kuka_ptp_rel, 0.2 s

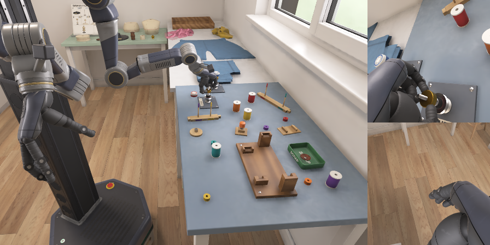R joints -76 39 86 140 -54 -97 63, 347 -274 255, 52 20 -83, -15 -94 -32, 96, tips 15 -12 123, 21 106 124, 4 106 125, -13 107 122, -28 104 102. L joints 21 7 9 93 -23 -70 37, 411 455 55, -1 -1 -100, -43 -90 1, 10, tips 17 -29 106, 18 -64 108, 7 -43 68, -10 -40 60, -21 -39 54. Torso joints 652. Base. Camera 713 -523 591, -33 75 -57, 92 40 -1

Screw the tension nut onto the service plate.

L: PTP_REL {A1 4.69, A2 -1.52, A3 2.41, A4 1.43, A5 16.22, A6 5.64, A7 -28.03}
L: GRIP(0.0)
L: SET_middle({middle_x 0.0, middle_y 0.0, middle_z -1.9})
L: SET_ring({ring_x 0.1, ring_y -0.8, ring_z -1.7})
L: SET_little({little_x 0.0, little_y -1.1, little_z -1.3})
